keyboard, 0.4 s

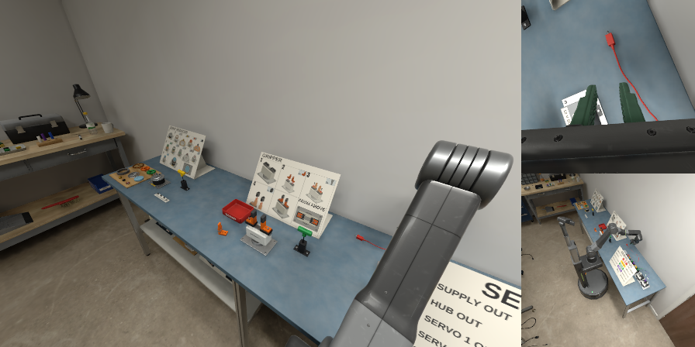R 532 535 530, -44 87 22, 78 24 58, 28. Base. Camera 685, 0 50 87, 100 0 0

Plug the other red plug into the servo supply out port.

> a61 f32 w51 i18 q11 j3
